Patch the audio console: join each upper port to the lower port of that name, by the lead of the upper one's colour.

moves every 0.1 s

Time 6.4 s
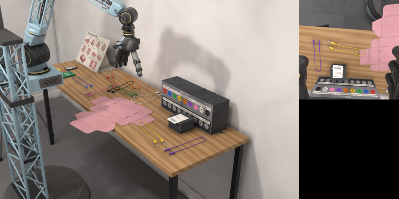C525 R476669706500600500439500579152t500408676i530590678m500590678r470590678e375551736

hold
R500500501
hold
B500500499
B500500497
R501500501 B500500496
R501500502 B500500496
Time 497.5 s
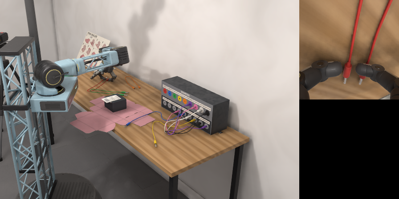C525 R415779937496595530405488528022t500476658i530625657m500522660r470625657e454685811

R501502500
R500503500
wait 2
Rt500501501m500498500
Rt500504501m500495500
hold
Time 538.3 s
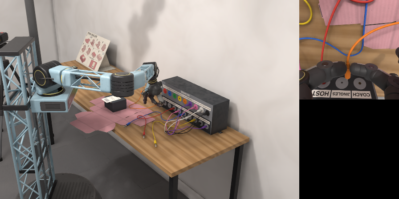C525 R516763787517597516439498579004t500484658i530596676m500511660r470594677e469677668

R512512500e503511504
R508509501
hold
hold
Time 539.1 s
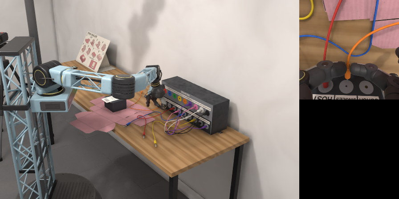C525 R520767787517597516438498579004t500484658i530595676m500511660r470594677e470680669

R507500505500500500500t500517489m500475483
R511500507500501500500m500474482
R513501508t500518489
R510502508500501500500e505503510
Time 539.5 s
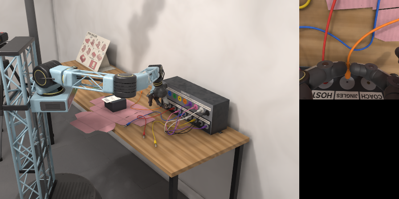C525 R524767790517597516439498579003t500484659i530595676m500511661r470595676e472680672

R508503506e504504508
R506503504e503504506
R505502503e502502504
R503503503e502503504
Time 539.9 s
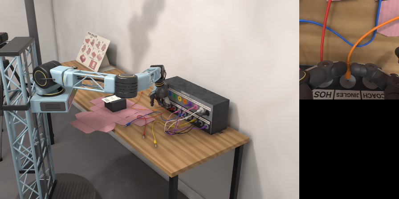C525 R527769792517597516439498580003t500484659i530595676m500511661r470595676e473681675

R503501503e502503504
R503499503
R503499502
R503499502
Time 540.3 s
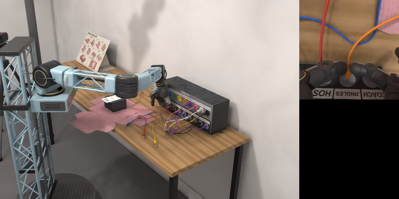C525 R527769793517597516439498580003t500484659i530595676m500511661r470595676e474682676

hold
R502500502
R501501501
R501501501
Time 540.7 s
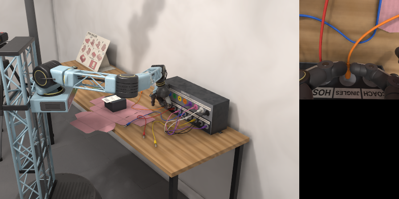C525 R528769793517597516439498580003t500484659i530595676m500511661r470596676e474682677

R501501501
R501500501
hold
hold
R501499501
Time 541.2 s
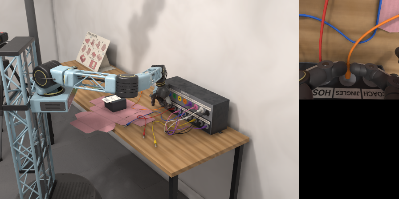C525 R528769793517597516439498579003t500484659i530595676m500511661r470596676e474682677

R501499502
hold
R502500503
hold
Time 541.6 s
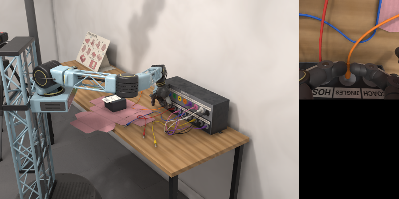C525 R528769794517597516439498580003t500484659i530595676m500511661r470596676e474682677

R502501503
R503501503
hold
R503499503
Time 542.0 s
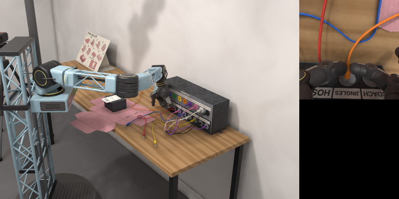C525 R528769794517597516439498579003t500484659i530595676m500511661r470597675e474682677

hold
hold
R503499503
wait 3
R502500502t500513491m500479487
R501500501t500505497m500492496
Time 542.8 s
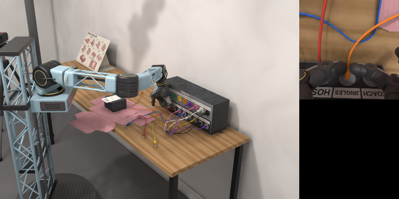C525 R528769794517597516439498579003t500484659i530595676m500511661r470597675e475682678

Rt500499500m500500501r500499500
R500500501m500501500r500499500
Rt500499500r500501500
R500500500t500498500m500502500r500501500
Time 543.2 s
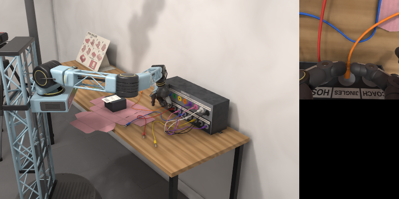C525 R528769794518597516439498579005t500483659i530595676m500512661r470597675e475682678

Rt500496500m500504500
R500500499499500499500t500494500i500510495m500507500r500506497
R499501499498499498500t500494499i500517491m500508499r500516491
R497503499495497494500t500496499i500520488r500520488e502495505
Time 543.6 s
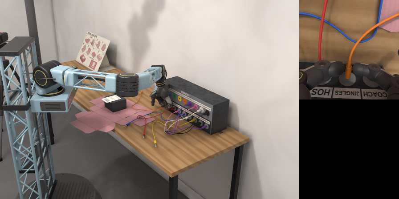C525 R529769794518597515439499579013t500480659i530599674m500516661r470600674e475681678

R496504498492495491500i500516489r500517489
R496504498491495491500i500514489r500512490
R497503498492496493500i500510492r500507494
R498502498496497496500r500505496
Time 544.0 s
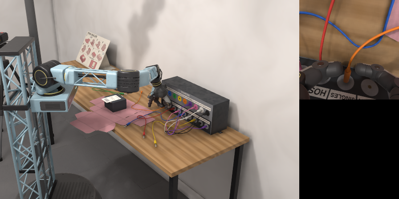C525 R527771793529596506435515574021t500477658i530621660m500521660r470620661e476676681

Rt500501500
Rt500501500i500502499
hold
Rt500502500m500498500r500501499
R500500501t500505500m500495500
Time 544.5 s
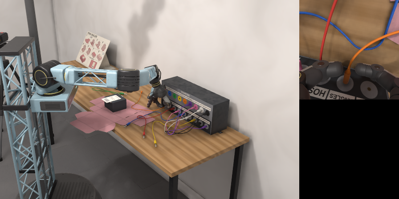C525 R527771793530595505434517573020t500477658i530625657m500521660r470624657e476676681

Rm500495500
Rt500504500m500495500
Rt500503500m500495500
Rt500503500m500495500
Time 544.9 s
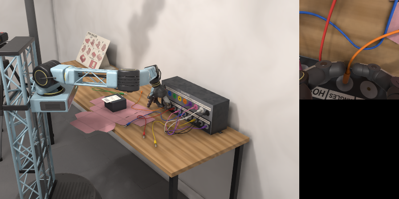C525 R527771793530595505434517573009t500482658i530625657m500515660r470625657e476676682

Rt500504500m500495500
Rt500504500m500495500
Rt500504500m500495500
R501500501t500503497i500499501m500493496r500499501
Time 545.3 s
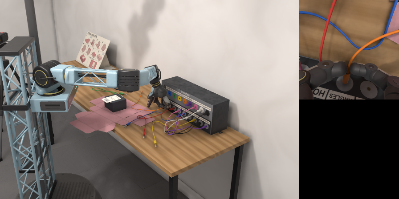C525 R527771793530595505434517573003t500485659i530625657m500511661r470625657e476676682

R502499502t500511493i500496504m500481488r500495505
R503500503t500518488i500493506m500472479r500493506
R504500504t500519487i500491507m500470477r500492507
R505500506i500490508m500471478r500491507
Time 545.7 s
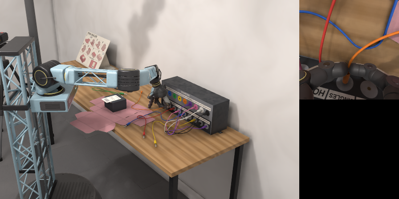C525 R527771793530595505434517573000t500487657i530617664m500509659r470617664e476676682

R506500507i500493505m500471479r500493505e502503505
R506500506t500518489i500497502r500494504e502504505
R505500505i500497502r500495503
Ri500496503r500495503
